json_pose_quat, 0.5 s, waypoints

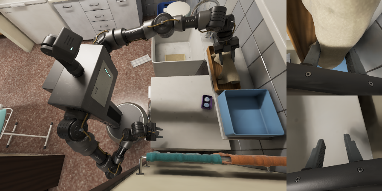R 473 -171 96, 64 10 -76, 15 -99 0, 38. L 802 248 370, 40 -42 -82, 92 14 38, 44. Base. Camera 486 -294 1042, -18 37 -91, 98 17 -12
{"right": {"position": [0.473, -0.171, 0.096], "rotation": [0.026, -0.936, -0.070, -0.343], "gripper": 0.038}, "left": {"position": [0.802, 0.248, 0.370], "rotation": [0.302, 0.657, 0.691, -0.014], "gripper": 0.044}, "base": [0.000, 0.000, 0.000]}

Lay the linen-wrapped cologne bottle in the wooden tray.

{"right": {"position": [0.472, -0.171, 0.096]}, "left": {"position": [0.799, 0.247, 0.350], "gripper": 0.038}}
